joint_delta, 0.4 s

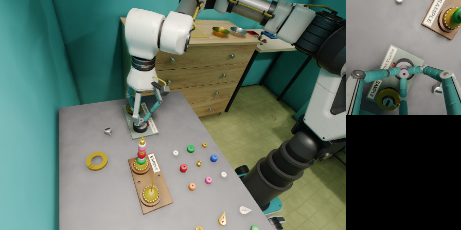R joints 103 44 -102 108 94 -82 58, 596 -177 48, 0 0 -100, 100 9 0, 15, tips 0 -13 199, 14 8 199, -11 7 200. Torso joints 285. Base. Camera 662 234 493, -28 -66 -70, -96 25 15

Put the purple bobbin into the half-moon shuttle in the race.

R492500497500492507501485t500503499i493496498m506497498
